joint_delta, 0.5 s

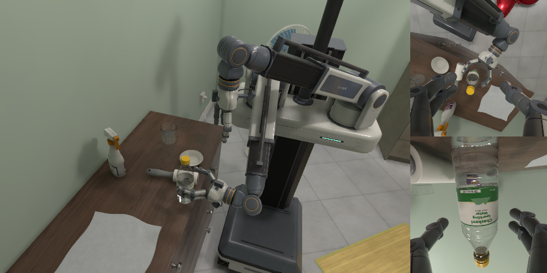R joints -6 57 95 -81 -103 35, 437 -365 117, -18 -98 -1, 98 -18 1, 100, tips 0 -59 145, 12 58 146, -12 58 146. L joints -50 110 181 1 -109 -107, 417 -268 360, 0 -2 -100, 92 39 -1, 69, tips 0 43 145, 12 -43 146, -12 -43 147. Torso joints 712. Camera 1055 -156 832, -76 -20 -62, -29 96 5

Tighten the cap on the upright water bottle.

R423548501529424464501t500500500i500500500m500500500 L500500500500500500501t500500500i500500500m500500500
